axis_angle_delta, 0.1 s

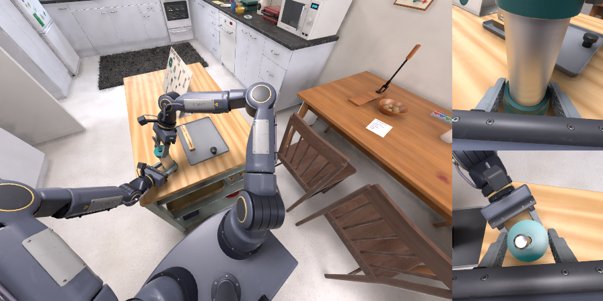R 512 -78 152, 1 50 -87, 100 -2 0, 59. L 511 -77 28, 39 -83 -41, -91 -42 -1, 65. Base. Camera 30 -48 680, 45 -38 -81, -64 -77 0

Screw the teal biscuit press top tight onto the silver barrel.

right position: 0.0 0.0 -0.1; rotation: 0.00 0.00 -1.00 26.0; gripper: 4.9
left position: 0.0 0.0 0.0; rotation: -0.84 0.32 0.43 0.3; gripper: 5.5
base: 0.0 0.0 0.0
